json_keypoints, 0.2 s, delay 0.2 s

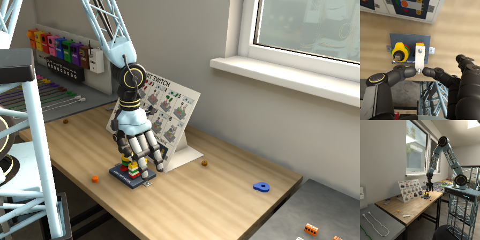R 224 -376 95, 0 0 -100, -92 -40 0, 13, tips 0 -20 158, 30 96 176, 0 15 160, -30 96 176. Camera -610 -166 636, 83 -37 -43, -39 -92 3
{"arm": {"points": [224.2, -375.6, 214.8, 239.2, -369.4, 94.8, 209.3, -382.2, 94.8], "thumb": [0.0, -20.4, 157.9], "index": [30.3, 95.8, 175.6], "middle": [0.0, 15.4, 159.8], "ring": [-30.3, 95.7, 175.7]}}

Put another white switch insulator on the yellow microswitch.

{"arm": {"points": [224.3, -375.9, 197.4, 233.6, -372.3, 77.4, 215.3, -380.3, 77.4], "thumb": [0.0, -18.0, 156.4], "index": [30.3, 95.1, 176.1], "middle": [0.0, 12.4, 158.8], "ring": [-30.3, 95.4, 175.9]}}
